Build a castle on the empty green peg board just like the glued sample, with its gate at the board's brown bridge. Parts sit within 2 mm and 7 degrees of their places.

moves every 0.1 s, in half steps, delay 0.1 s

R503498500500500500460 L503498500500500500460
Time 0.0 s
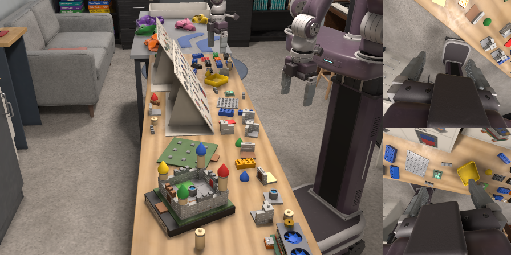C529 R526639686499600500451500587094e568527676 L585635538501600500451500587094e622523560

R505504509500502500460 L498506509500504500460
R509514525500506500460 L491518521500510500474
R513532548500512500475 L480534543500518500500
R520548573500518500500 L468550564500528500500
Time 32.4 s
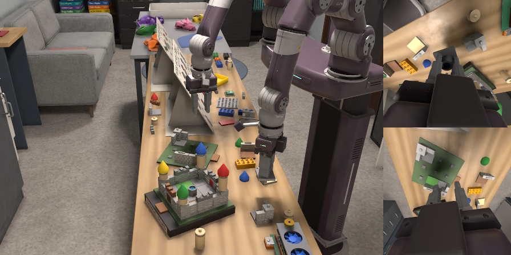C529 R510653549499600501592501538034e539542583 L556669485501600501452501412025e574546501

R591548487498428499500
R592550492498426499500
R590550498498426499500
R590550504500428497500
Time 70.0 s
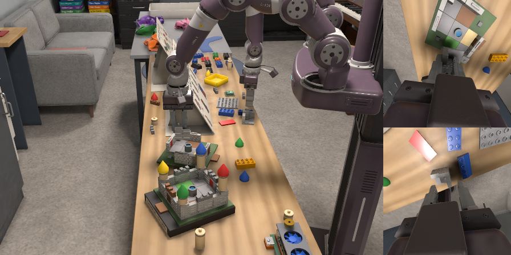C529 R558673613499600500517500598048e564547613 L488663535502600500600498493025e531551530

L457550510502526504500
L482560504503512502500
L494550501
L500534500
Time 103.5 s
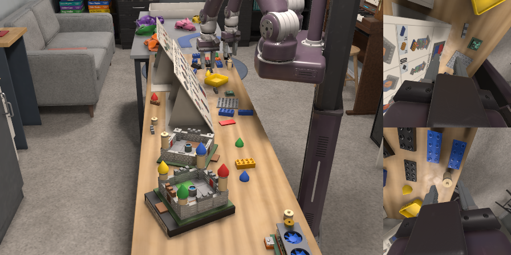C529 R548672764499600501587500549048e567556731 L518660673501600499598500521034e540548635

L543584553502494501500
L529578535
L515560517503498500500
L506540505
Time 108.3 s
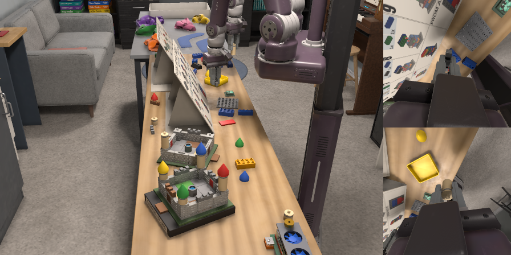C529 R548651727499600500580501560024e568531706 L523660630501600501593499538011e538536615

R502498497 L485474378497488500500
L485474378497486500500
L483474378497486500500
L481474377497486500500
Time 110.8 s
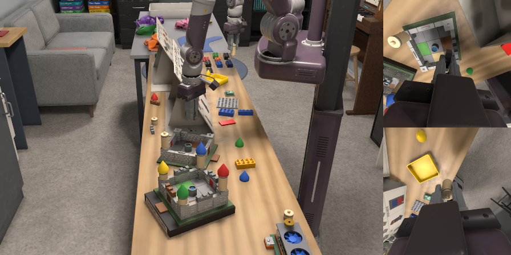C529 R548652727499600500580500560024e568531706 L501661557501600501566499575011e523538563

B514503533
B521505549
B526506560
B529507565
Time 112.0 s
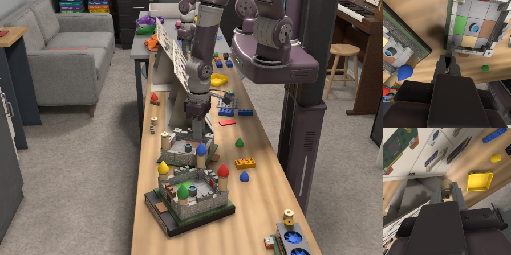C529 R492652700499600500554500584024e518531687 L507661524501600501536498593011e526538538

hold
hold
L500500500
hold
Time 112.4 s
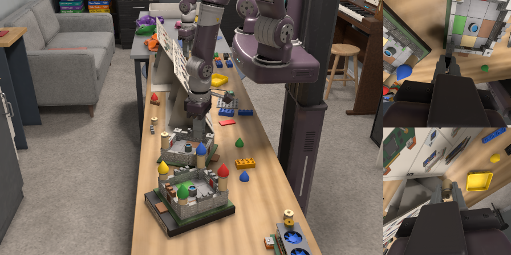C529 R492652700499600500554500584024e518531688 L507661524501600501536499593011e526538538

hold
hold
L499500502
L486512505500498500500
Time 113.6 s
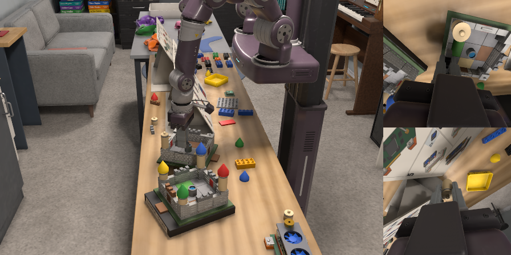C529 R492652700499600500554500584024e518531687 L494673529501600500530500596011e514550540

hold
L502510501
L502520501
L502522501500498500500
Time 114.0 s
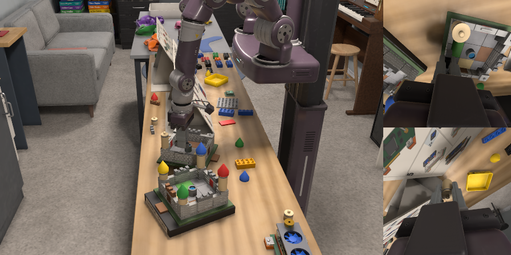C529 R493652700499600500554500584024e518531688 L494674529500600500529499596011e513550540

L502518501
L502512501500500500500
L502508501
L503506500
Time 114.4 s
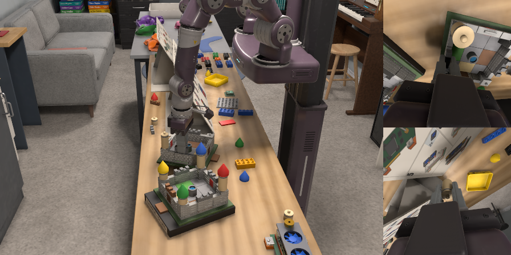C529 R492652700499600500554500584024e518531688 L494678529501600501529499596011e512554539

L503506500
L503508500
L502508501
hold
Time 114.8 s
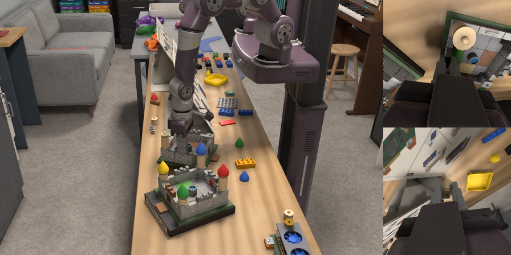C529 R493652700499600500554500584024e518531688 L494680529501600501529499596011e511556539

hold
hold
L500500500
hold
hold
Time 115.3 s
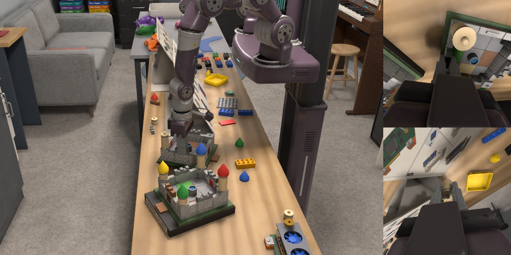C529 R493652700499600500554500584024e518531688 L494680529501600501529499596011e511556539

L503500500
L503498500
hold
hold
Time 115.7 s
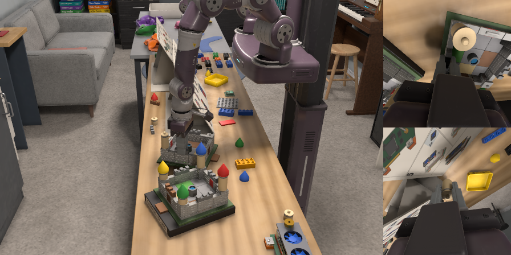C529 R493652700499600500554500584024e518531688 L493680529501600501529499596011e511556539

hold
hold
L502498501500500500511
hold
hold
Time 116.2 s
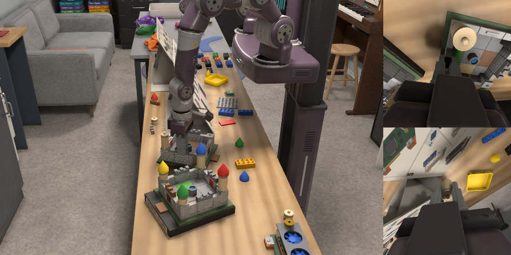C529 R493652700499600500554500584024e518531688 L493680529501600501529499596023e511556539

hold
R504490495 L510490497
R504472488 L523476493
R505446476500498500500 L546464483500498500527
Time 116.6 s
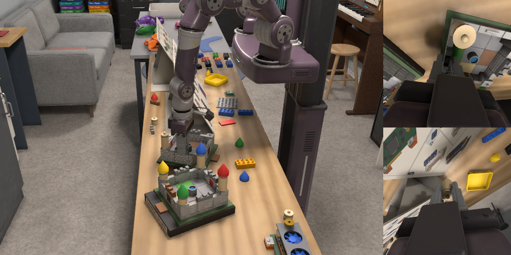C529 R493650700499600500554500584024e518530687 L495679529501600501529499596022e512555539

R509420462 L572456472
R509406452500498500500 L594466463
R511406446 L610490458
R512428431498496499500 L615512455498498499500
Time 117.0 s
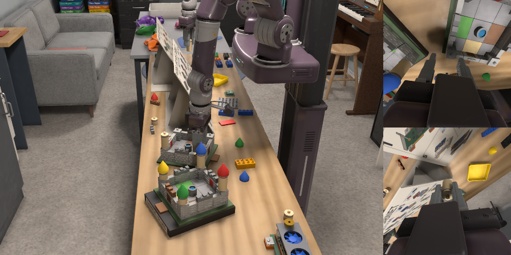C529 R494633691498600501553500585024e529520678 L511671523500600501528499596049e522546534

R514460413498494499500 L618526455
R516484397498494499500 L610530458
R518496388497494498500 L599528463
R519502383496494499500e504494465 L576520467
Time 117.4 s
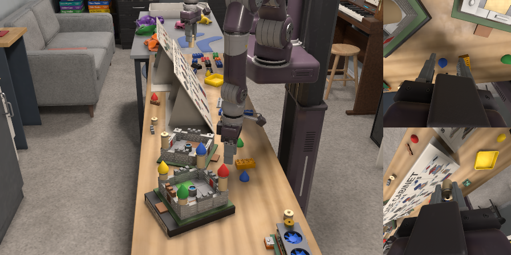C529 R497625671499600502550499587024e540514668 L534677514500600501527499596049e536549521

R517504382496492499500e500496464 L551516476500498497500
R516504384496492499500e496500462 L528510486
R513504384496492499500e495504461 L510502493
R513504381496492499500e491508455
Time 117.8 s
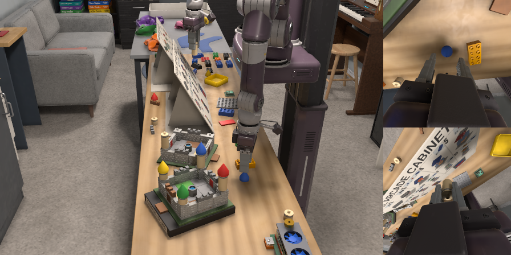C529 R501626646499600502545499589024e540513659 L544681511500600501527499596049e546554518

R513504381496492499500e488510450
R513502381496492499500e486512446
R510502382496490499500e487516442
R507504382496490499500e486522439
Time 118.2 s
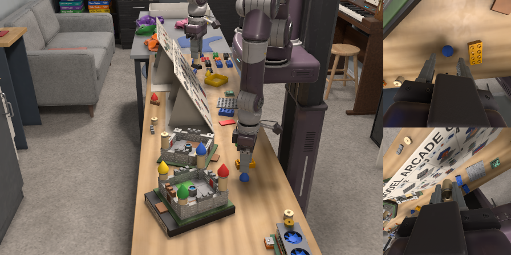C529 R504627620499600501540499592024e538515648 L544681510501600501527499596049e547554519

R506504381496490499500e486526436
R503504381497490500500e487528432
R499504380497488500500e486534429
R495514385496486499500e482542428
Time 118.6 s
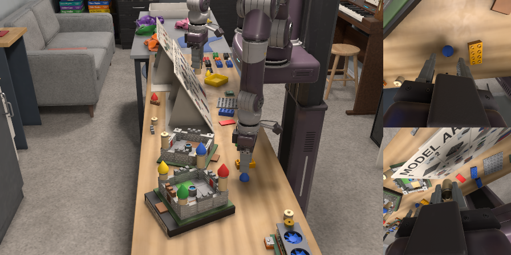C529 R504628595499600501532499595024e535520634 L544681510501600501527499596049e547554519

R490530391496486499500e479554426
R484550402497486500500e474566425
R478574417497486500500e469578426
R466588433497484500500
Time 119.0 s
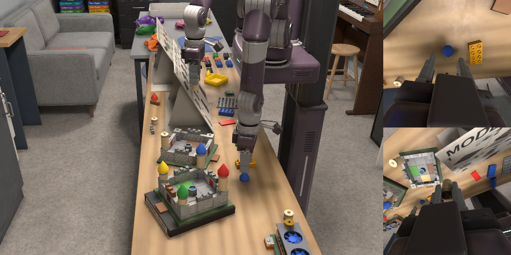C529 R502636572500600501522499597024e531532618 L544681510501600501527499596049e547554519

R453594449497480500500
R445588470496480502500
R445578493496484502500
R455560509497488500500
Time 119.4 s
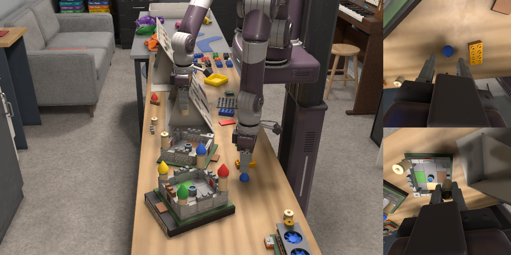C529 R492655562500600500509500600024e522551607 L544681510501600501527499596049e547554519

R470542512499492502500
R483524509
R494508505499498502500
R500500503
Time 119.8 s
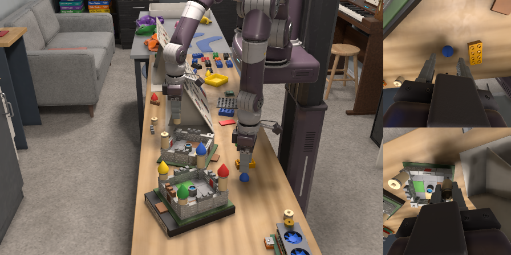C529 R485663564500600499504501600024e517559606 L544681510501600501527499596049e547554519

hold
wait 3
R502498504 L502498504
hold
L503498502
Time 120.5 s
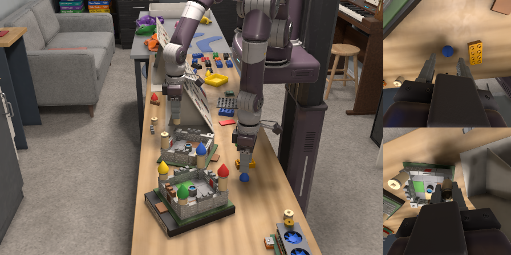C529 R486663564500600499504501600024e516559606 L544681510501600501527499596049e547554519

hold
hold
R503508502
R505518504
R503522502
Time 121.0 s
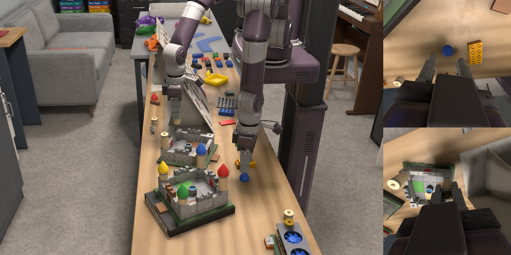C529 R486664564500600499504501600024e516560606 L544681510501600501527499596049e547554519

R503520502
R503514502
R502510501
R500508503
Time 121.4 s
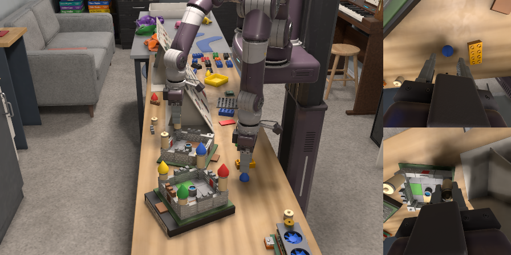C529 R486668564500600499504501600024e516563605 L544681510501600501527499596049e547554519

R500506503
R503504502
R503504502
hold
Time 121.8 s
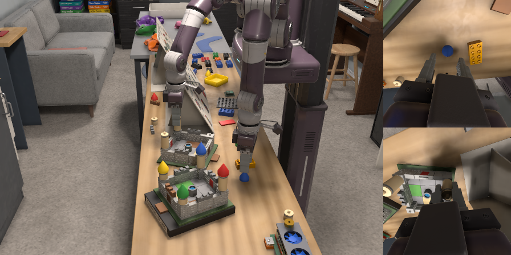C529 R486670564500600499504501600024e516564605 L544681510501600501527499596049e547554519

hold
hold
R502498501499500502513
hold
hold
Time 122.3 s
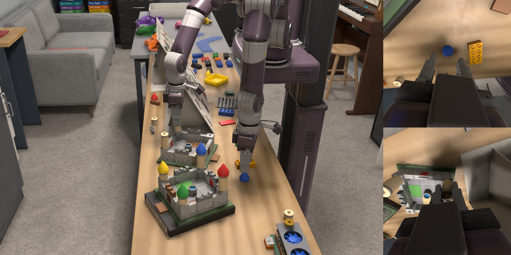C529 R486670564499600499504501600032e516565605 L544681510501600501527499596049e547554519

hold
R500486503 L500508503499500502496
R500466500501500498500 L502524504
R492448497501506498513 L502538504
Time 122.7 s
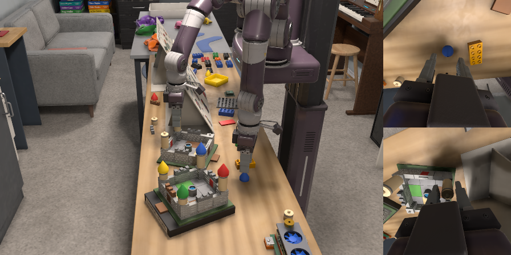C529 R486670564499600499504501600037e516564605 L544682510501600501527499596045e547554519

R480436493500516500500 L500544503499502502500
R459448491500532500500 L500540503499502502492
R435478496502548501500 L503528502
R424506517502560501500 L502516501
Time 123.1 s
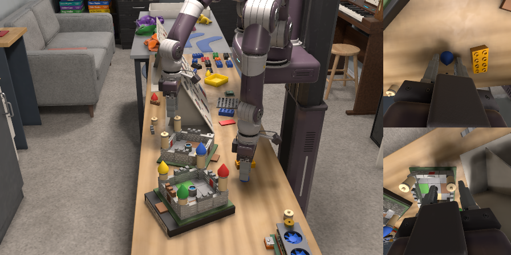C529 R481658563499600499516501599050e515559607 L544691511500600501527499596037e547563518

R422518546500568500500
R430522578499568502500
R444522603499564502500
R459522615499558502500 L503498502500500500462
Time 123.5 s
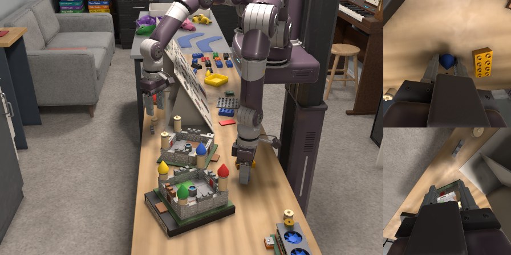C529 R465661571500600500560500580050e506565612 L544693511500600501527500596037e547566518

R471522619499550502500
R479520623502544501500 L502498501
R485520625502538501500
R489522625500536500500
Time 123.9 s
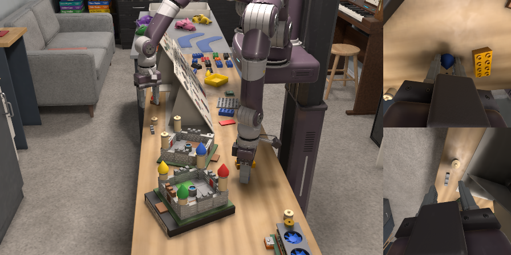C529 R457666596499600499586501551050e499561625 L544693511500600501527499596030e547566518

R492522625500534500500
R494522626502530501500
R498522624503528500500
R501522624503528500500
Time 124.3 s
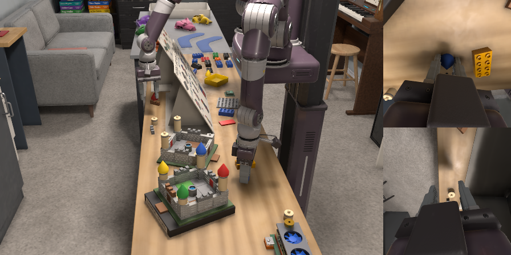C529 R454671623499600499596501528050e494559639 L544693511500600501527499596030e547566518

R502522625502526501500
R503520618502524501500
R504520609500522500500
R504516586500516500500
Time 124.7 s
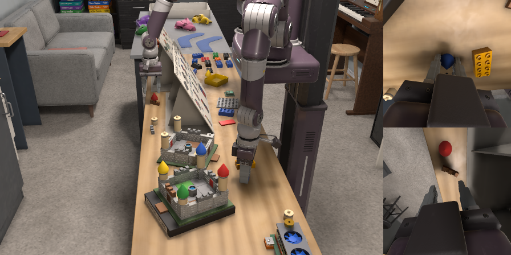C529 R453676649499600499600501508050e490560655 L544693511500600501527499596030e547566518

R502510560502510501500
R502504534503506500500
R502500514
R502500504
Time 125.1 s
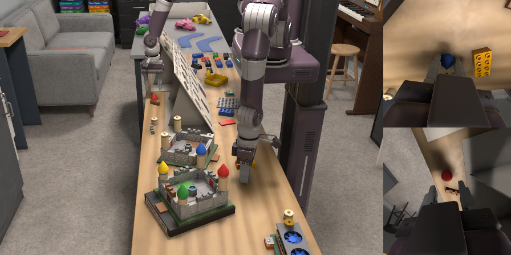C529 R453678663499600499600501499050e489561664 L544693511500600501527499596030e547566518

hold
hold
hold
R503516502499500502496 L500478503
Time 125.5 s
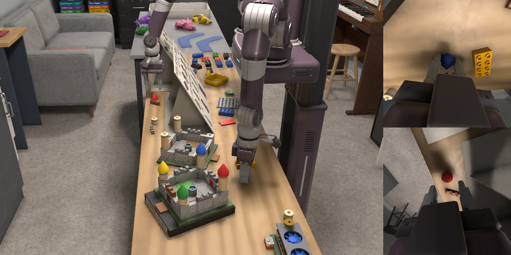C529 R454679663499600500600501498050e489562664 L544693511500600501527499596030e547566518

R503532502 L500454503
R502544504 L500426503
R500546503499500502492 L497408508
R502538501 L476418515
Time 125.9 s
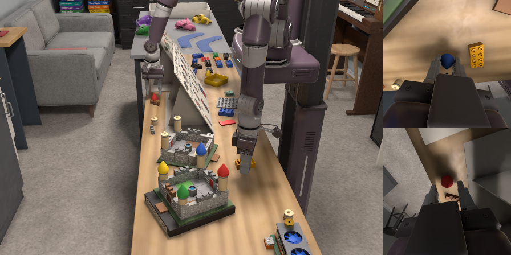C529 R454686663499600500600501498038e488567664 L544681511500600500527500596030e547557519

R502524501 L452438523
R500510500 L423454531
R502502501 L403464541
L403472544500502503500
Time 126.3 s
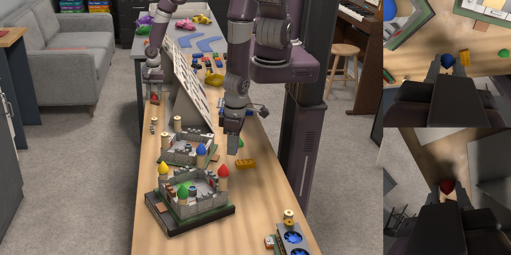C529 R454691663499600499600501498038e486572664 L531668515501600500527500596030e539542523

L411474543500502503500
R502498501500500500462 L413474544
L403470547
L393466547502502501500
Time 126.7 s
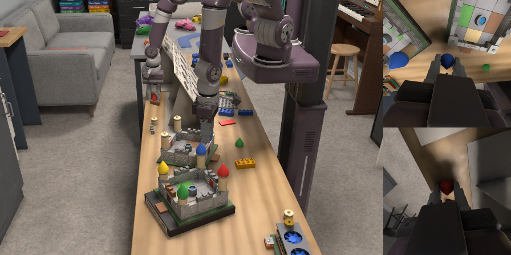C529 R454691663499600499600501498030e486572664 L511662523501600499528500596030e525537533

L388462547
L396470544
L410486539
R503498500 L428500531
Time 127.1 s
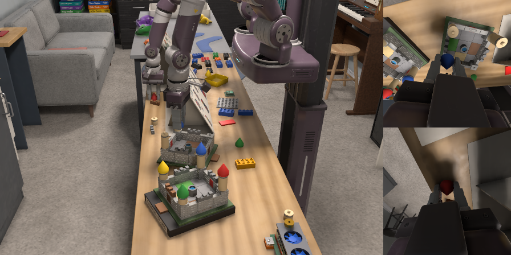C529 R453691663499600499600501498030e486572664 L488656532501600499529501596030e516535545

L451508521
L474510510
L491504505
hold
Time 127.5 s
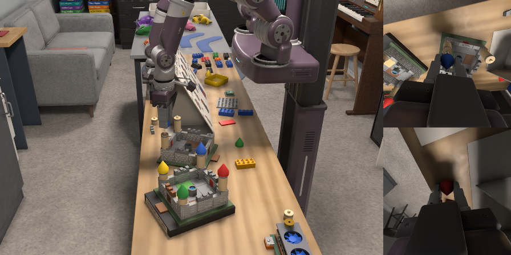C529 R454691663499600499600501498030e486572664 L479658536501600500529500596030e511538548

L502498501
hold
L503504500
L503516500502502501500
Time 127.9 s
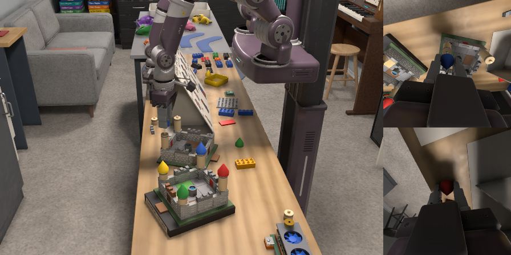C529 R454691663499600499600501498030e486572664 L479658536500600500529500596030e511539548

L503522500
L503522500
L500518500500500500500
L502512501
